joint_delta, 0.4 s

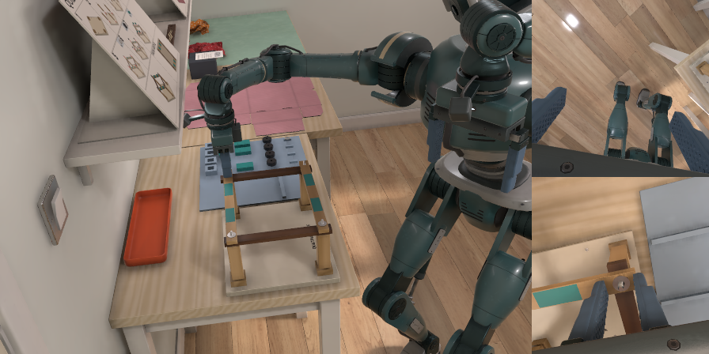R joints 87 62 -77 88 88 -101 61, 488 -382 160, 0 0 -100, -57 -82 0, 28. L joints 145 33 -120 80 -48 102 -141, 450 214 398, 0 0 -100, 0 -100 0, 110. Torso joints 341. Base. Camera 1086 547 840, -51 -66 -55, -76 65 -8

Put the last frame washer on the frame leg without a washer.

R489604521600521491498500 B500500500
